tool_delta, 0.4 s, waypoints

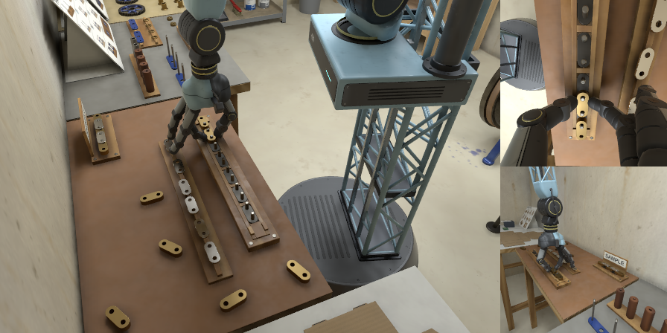R -110 628 819, -1 100 2, -94 -1 -35, 17, tips 0 -23 176, 30 102 174, 0 18 178, -30 95 176. Camera 672, 0 67 74, 100 1 0

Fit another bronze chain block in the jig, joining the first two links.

R500500500500500500499t500499500i500501500r500500500
